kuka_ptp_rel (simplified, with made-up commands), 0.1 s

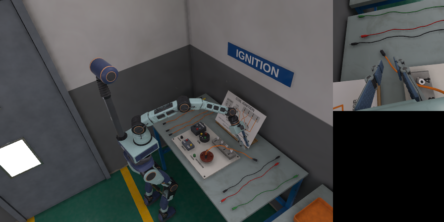R joints 31 65 -4 53 -34 49 -101, 588 -519 129, -1 -56 -83, -100 1 0, 34. Torso joints 397. Base. Camera -427 -1193 1518, 39 66 -65, 79 -60 -14

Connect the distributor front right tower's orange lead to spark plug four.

PTP_REL {A1 0.99, A2 1.09, A3 -0.67, A4 0.98, A5 -2.53, A6 -6.25, A7 -2.20}
